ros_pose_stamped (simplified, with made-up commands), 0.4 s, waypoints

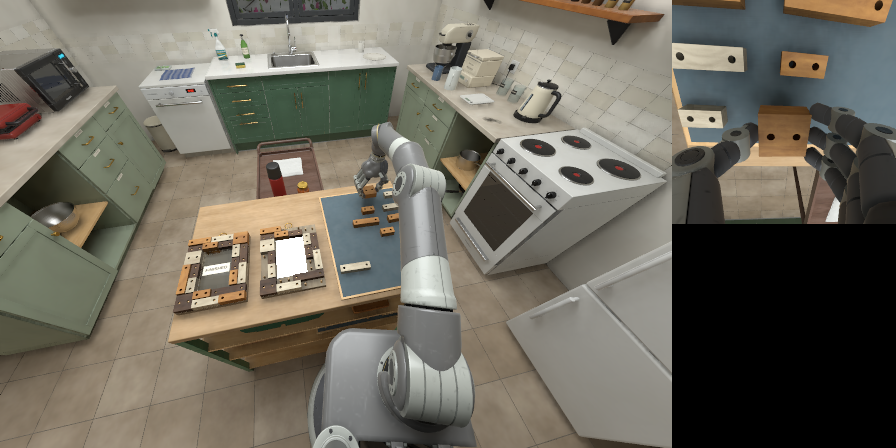R 824 35 85, 2 8 -100, -26 96 7, 54, tips 0 -40 176, 30 37 178, 0 38 178, -30 38 178. Base. Camera 17 160 815, 63 3 -78, 4 -100 0
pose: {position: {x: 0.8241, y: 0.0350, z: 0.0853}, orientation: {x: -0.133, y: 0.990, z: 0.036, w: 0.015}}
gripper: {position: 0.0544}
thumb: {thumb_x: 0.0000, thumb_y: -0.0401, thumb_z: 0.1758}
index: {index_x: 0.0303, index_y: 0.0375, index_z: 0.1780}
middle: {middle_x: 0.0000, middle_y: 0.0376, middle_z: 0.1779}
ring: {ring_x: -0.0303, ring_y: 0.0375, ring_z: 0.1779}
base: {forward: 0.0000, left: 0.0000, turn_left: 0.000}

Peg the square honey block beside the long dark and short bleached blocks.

pose: {position: {x: 0.7301, y: 0.1490, z: 0.0962}, orientation: {x: -0.130, y: 0.991, z: 0.038, w: 0.013}}
gripper: {position: 0.0398}
thumb: {thumb_x: 0.0000, thumb_y: -0.0320, thumb_z: 0.1744}
index: {index_x: 0.0303, index_y: 0.0334, index_z: 0.1772}
middle: {middle_x: 0.0000, middle_y: 0.0339, middle_z: 0.1774}
ring: {ring_x: -0.0303, ring_y: 0.0339, ring_z: 0.1775}
